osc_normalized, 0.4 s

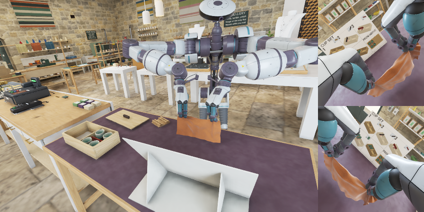R 639 -207 1004, 1 0 -100, 100 4 1, 0, tips 19 50 154, 30 61 154, 6 60 154. L 671 -49 1003, 0 0 -100, -89 45 -1, 0, tips 19 -52 152, 26 -65 155, 6 -59 154. Base. Camera 1463 -105 1421, -88 -26 -39, -24 97 -11

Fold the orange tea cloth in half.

[-0.192, -0.433, 0.016, 0.000, 0.005, 0.158, 1.00, 0.000, 0.000, 0.000, 0.000, 0.000, 0.000, 0.000, 0.000, 0.000, -0.286, -0.421, 0.021, -0.002, 0.010, 0.158, 1.00, 0.000, 0.000, 0.000, 0.000, 0.000, 0.000, 0.000, 0.000, 0.000, 0.000, 0.000, 0.000]
